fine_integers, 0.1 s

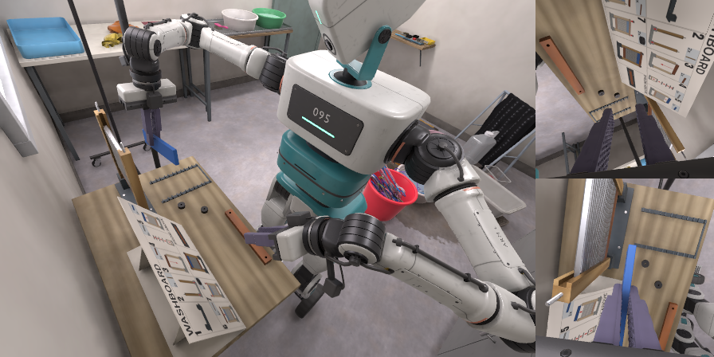R 411 -357 345, 9 -1 -100, -100 3 -9, 9. L 384 64 329, 11 -69 -72, 96 -12 27, 32. Base. Camera 632 261 832, -55 -44 -71, -71 69 13
41124,-35667,34545,-21399,22169,-1047,886,38357,6387,32868,19013,15060,-4782,3186,0,0,0

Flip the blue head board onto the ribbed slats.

42615,-40218,37142,-21755,22805,-1669,0,38403,6469,32790,19042,15081,-4794,3186,11,-1,0
